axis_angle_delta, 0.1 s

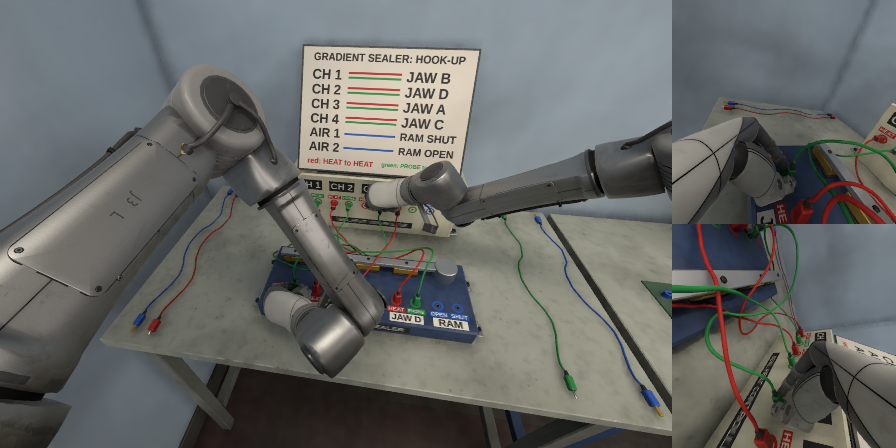R 745 -123 104, 63 -10 -77, 15 99 0, 3, tips 16 36 134, 17 62 136, 7 49 67, -11 47 60. L 514 90 61, 76 -11 -64, -15 -99 0, 2, tips 17 -39 134, 17 -65 135, 7 -49 67, -12 -46 60. Base. Head 0 41. Camera 140 -2 583, 75 0 -66, 0 -100 0

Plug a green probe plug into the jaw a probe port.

right position: 0.1 0.0 -0.1; gripper: 0.5; thumb: -0.1 -0.3 0.0; index: -0.1 0.3 -0.1; middle: 0.0 0.0 0.0; ring: 0.0 0.0 0.0
left position: 0.0 0.0 -0.1; rotation: -0.21 0.96 0.16 0.1; gripper: 0.4; thumb: 0.0 0.3 0.0; index: -0.1 -0.3 0.0; middle: 0.0 0.0 0.0; ring: 0.0 0.0 0.0
base: 0.0 0.0 0.0
